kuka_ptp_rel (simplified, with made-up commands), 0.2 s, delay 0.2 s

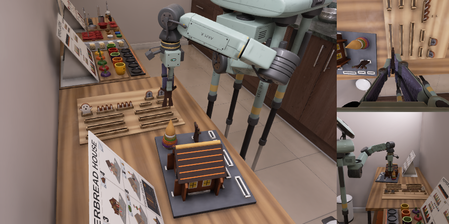R joints -66 108 60 120 59 104 -39, 575 0 184, 0 -1 -100, -41 -91 1, 7. Torso joints 575. Base. Camera 1081 579 618, -53 -61 -59, -77 64 3

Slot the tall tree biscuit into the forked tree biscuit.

PTP_REL {A1 -6.02, A2 0.44, A3 -0.08, A4 -2.79, A5 0.15, A6 1.22, A7 9.73}
GRIP(8.2)
SET_torso({t1 -0.8})
